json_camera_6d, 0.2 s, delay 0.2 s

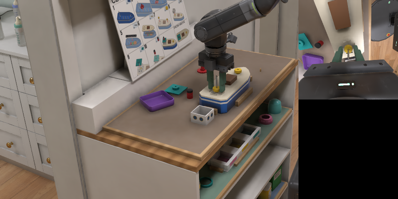R 227 -43 1672, 9 88 46, 75 25 -61, 34. Base. Camera 857, -8 -88 -47
{"arm": {"position": [0.227, -0.043, 1.672], "rotation": [0.653, -0.402, 0.642, 0.753, 0.248, -0.609], "gripper": 0.034}, "base": [0.000, 0.000, 0.000]}

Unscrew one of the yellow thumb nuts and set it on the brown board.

{"arm": {"position": [0.227, -0.044, 1.672], "rotation": [0.757, -0.360, 0.546, 0.649, 0.312, -0.694], "gripper": 0.000}, "base": [0.000, 0.000, 0.000]}
